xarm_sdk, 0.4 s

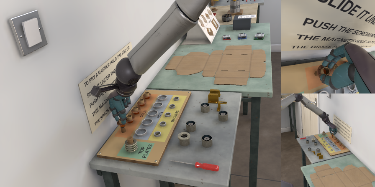R 742 94 55, -1 0 -100, 82 -57 -1, 20, tips 15 29 125, 24 62 125, 6 66 126, -10 42 57, -21 41 52. Base. Camera 242 772 554, 46 -77 -44, -88 -44 -15
arm.set_servo_cartesian([742.3, 93.8, 55.0, -179.7, 0.3, 55.5])
arm.set_gripper_position(175)
arm.move_thumb(14.7, 29.2, 124.9)
arm.move_index(24.2, 62.0, 125.4)
arm.move_middle(6.0, 65.9, 125.8)
arm.move_ring(-9.6, 41.6, 57.4)
arm.move_little(-21.3, 41.3, 52.4)
base.move(0.0, 0.0, 0.0)

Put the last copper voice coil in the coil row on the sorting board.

arm.set_servo_cartesian([745.9, 92.6, 43.1, -179.7, 0.3, 55.5])
arm.set_gripper_position(46)
arm.move_thumb(15.7, 38.2, 122.8)
arm.move_index(23.4, 58.3, 124.2)
arm.move_middle(5.8, 61.6, 124.3)
arm.move_ring(-9.8, 41.1, 57.8)
arm.move_little(-21.0, 40.7, 53.0)
base.move(0.0, -0.1, 0.0)
